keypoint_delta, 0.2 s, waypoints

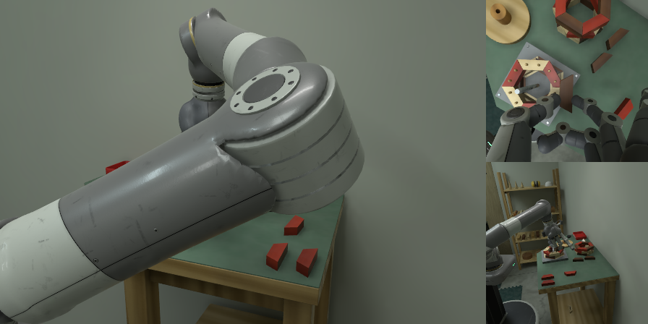R -69 226 746, -3 97 26, 99 -1 16, 19, tips 0 -23 175, 30 126 155, 0 18 178, -30 -25 119. Camera 336, 0 25 97, 100 -1 0

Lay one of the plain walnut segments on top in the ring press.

R483500499509500501479501498t500510496i500500501m500487495r500500500
